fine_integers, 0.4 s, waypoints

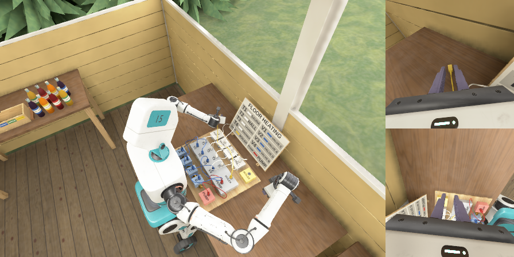R 486 -356 242, 1 25 -97, -100 0 -1, 27. L 625 334 51, 53 55 -64, 72 -69 0, 27. Base. Camera 28 -599 1383, 22 56 -80, 88 -46 -8
48644,-35565,24166,-20901,20819,2521,2676,62520,33397,5095,-23752,-10110,-11056,2678,0,0,0

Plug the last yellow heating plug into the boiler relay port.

48657,-35585,24180,-20901,20817,2525,2676,64020,35213,1587,-23884,-9921,-11118,2678,5,-3,0
